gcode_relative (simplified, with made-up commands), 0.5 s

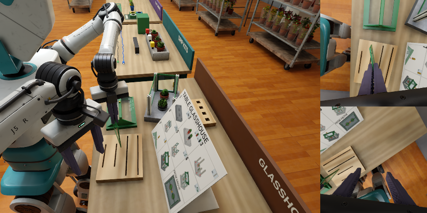R 301 -209 302, 0 0 -100, -57 -82 0, 72. L 320 50 196, 0 -1 -100, 92 38 0, 3. Base. Camera 476 -521 768, 4 75 -66, 100 -2 3

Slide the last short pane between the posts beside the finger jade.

T2 G91 G1 X70.8 Y67.8 Z39.2 A0.3 B-0.1 C20.3 S0.0
